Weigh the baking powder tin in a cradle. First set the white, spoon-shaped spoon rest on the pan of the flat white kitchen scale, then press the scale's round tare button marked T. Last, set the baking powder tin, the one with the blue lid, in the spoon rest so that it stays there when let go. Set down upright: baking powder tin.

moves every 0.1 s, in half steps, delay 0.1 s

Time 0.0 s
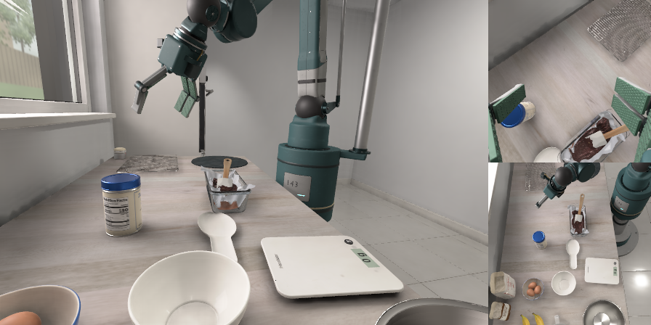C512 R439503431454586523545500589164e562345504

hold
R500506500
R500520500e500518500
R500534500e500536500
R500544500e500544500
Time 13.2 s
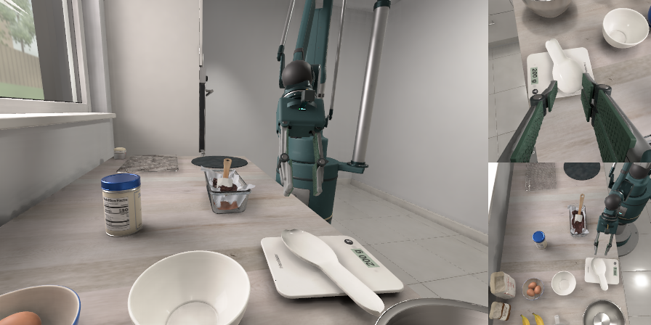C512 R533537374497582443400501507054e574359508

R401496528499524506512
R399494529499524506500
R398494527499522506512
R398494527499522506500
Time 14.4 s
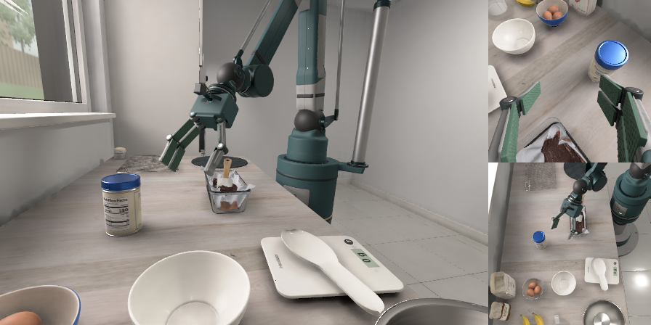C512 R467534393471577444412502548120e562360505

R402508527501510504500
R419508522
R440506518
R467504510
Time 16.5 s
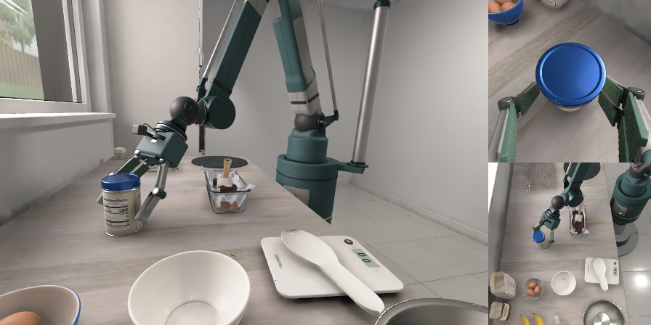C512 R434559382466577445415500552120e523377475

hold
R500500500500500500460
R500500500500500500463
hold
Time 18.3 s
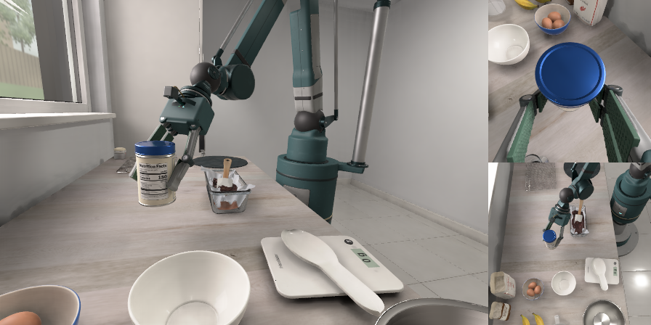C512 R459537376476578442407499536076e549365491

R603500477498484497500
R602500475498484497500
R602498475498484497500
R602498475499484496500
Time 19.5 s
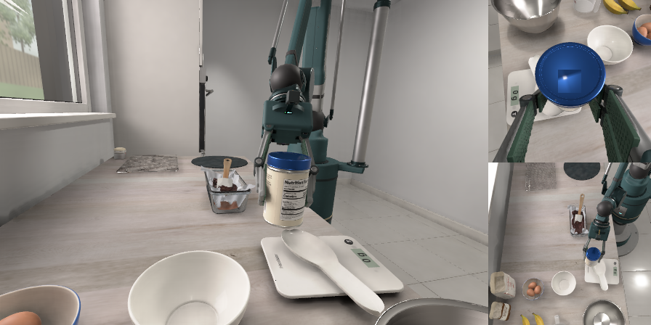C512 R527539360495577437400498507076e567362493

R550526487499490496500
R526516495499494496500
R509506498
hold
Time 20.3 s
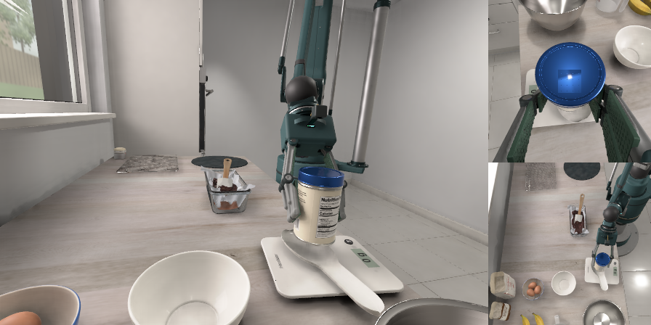C512 R539545357501576436400500499076e566364484

R501526502
R501514502
hold
hold
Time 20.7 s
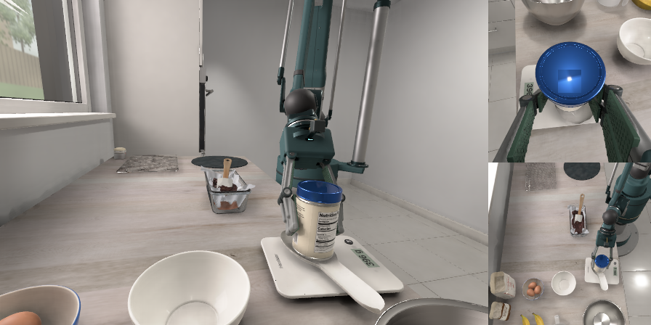C512 R539551357500576435400500499076e563366476

hold
R500502500502500499540
R500502500502500499540
R500502500500500500540
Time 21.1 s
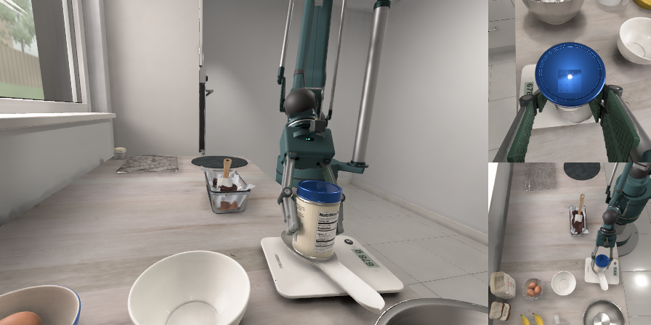C512 R539551357500576436400500499076e563366476

R500502500500500500540
R500500500500500500528
hold
hold
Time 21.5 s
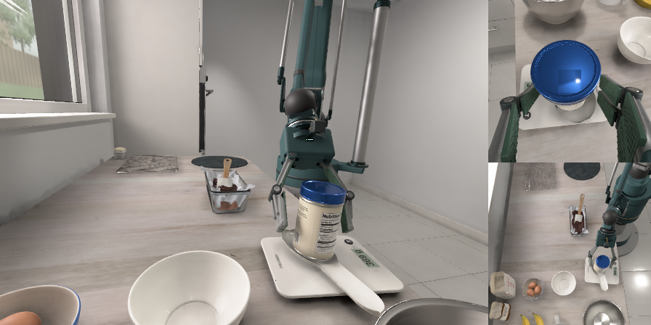C512 R539552357500576436400500499116e563366476

hold
R500490507
R499474521
R499456538
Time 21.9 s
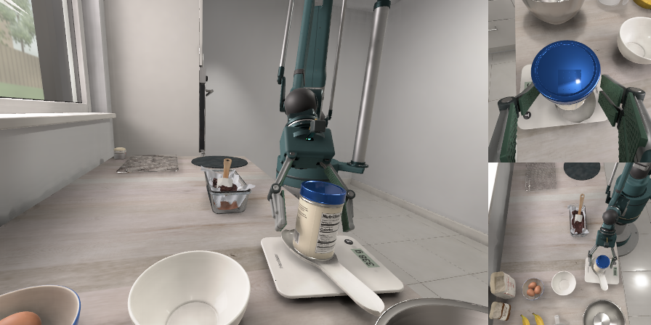C512 R539551357500577436400500499120e564366478

R499442546
R500432550500500500506
R499430546
R500430540497500500515
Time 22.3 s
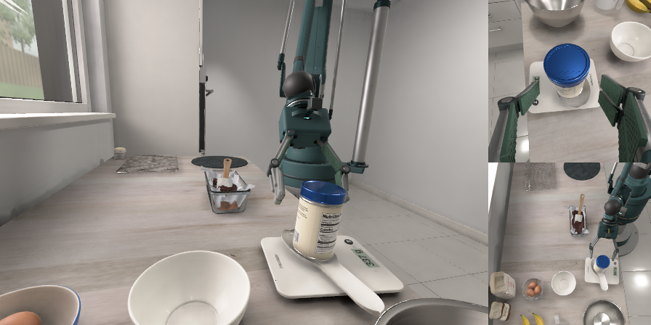C512 R539540365501577436400500499120e571360500

R499428536
R498426534
R499430528496502501505
R500440523
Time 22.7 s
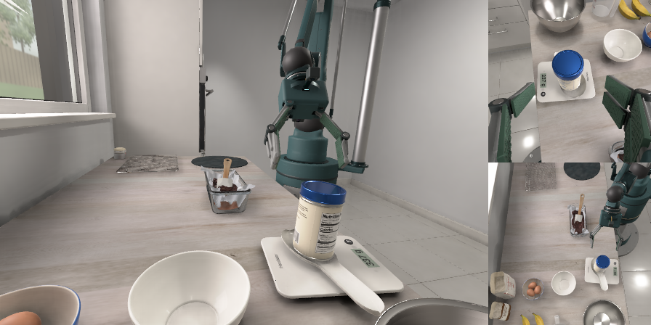C512 R539522375501578437400501499135e582359528

R499456516
R500480507
R500496500
hold
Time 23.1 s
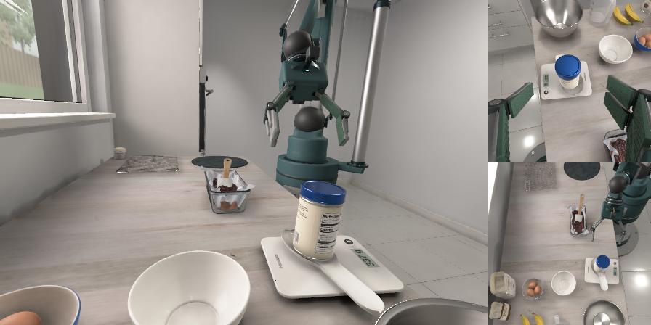C512 R539512379501577437400500499140e588360542

hold
hold
hold
hold
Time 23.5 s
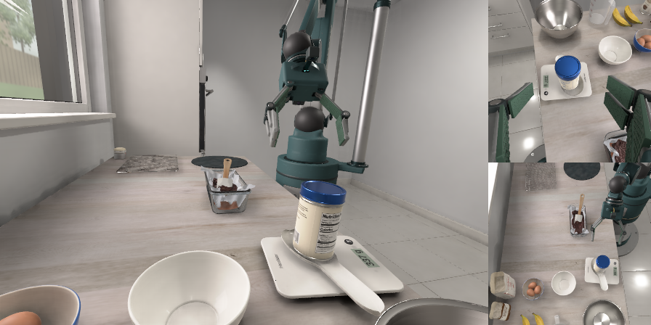C512 R539512379500577436400500500140e588360542

hold
hold
hold
hold
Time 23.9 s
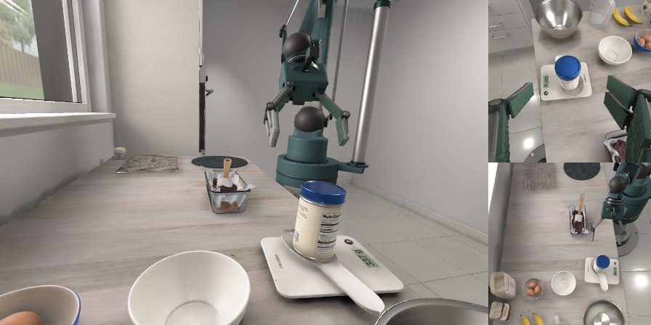C512 R539512379500577436400500500140e588360542

hold
hold
hold
hold
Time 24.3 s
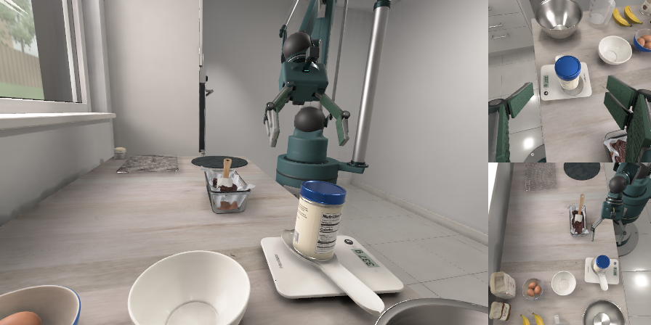C512 R539512379500577436400500500140e588360542

done
